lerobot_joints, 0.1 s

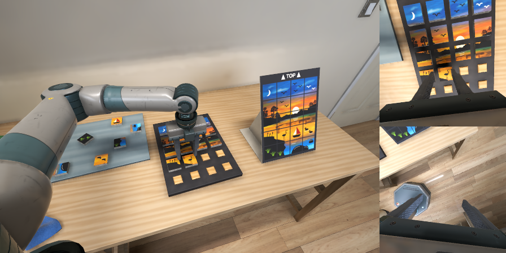R joints 3 112 5 127 -67 83 -144, 386 -463 274, 0 0 -100, 0 -100 0, 128. L joints 75 38 -84 115 78 -93 110, 528 156 58, -1 0 -100, 55 -84 -1, 54. Torso joints 633. Base. Head 17 44. Camera 133 22 612, 69 21 -70, 29 -96 0
{"right_j1.pos": 3.1, "right_j2.pos": 112.3, "right_j3.pos": 4.6, "right_j4.pos": 127.2, "right_j5.pos": -67.4, "right_j6.pos": 82.7, "right_j7.pos": -144.0, "right_grip.pos": 100, "left_j1.pos": 75.3, "left_j2.pos": 37.9, "left_j3.pos": -83.6, "left_j4.pos": 115.5, "left_j5.pos": 78.5, "left_j6.pos": -92.6, "left_j7.pos": 109.9, "left_grip.pos": 43, "t1.pos": 632.7, "forward.pos": 0.0, "left.pos": 0.0, "turn_left.pos": 0.0, "pan.pos": 17.0, "tilt.pos": 44.0}

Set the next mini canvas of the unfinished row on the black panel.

{"right_j1.pos": 3.1, "right_j2.pos": 112.3, "right_j3.pos": 4.7, "right_j4.pos": 127.2, "right_j5.pos": -67.4, "right_j6.pos": 82.7, "right_j7.pos": -144.0, "right_grip.pos": 100, "left_j1.pos": 76.2, "left_j2.pos": 44.0, "left_j3.pos": -82.2, "left_j4.pos": 114.1, "left_j5.pos": 80.3, "left_j6.pos": -92.6, "left_j7.pos": 102.6, "left_grip.pos": 47, "t1.pos": 632.7, "forward.pos": -0.1, "left.pos": 0.1, "turn_left.pos": 0.0, "pan.pos": 17.0, "tilt.pos": 44.0}
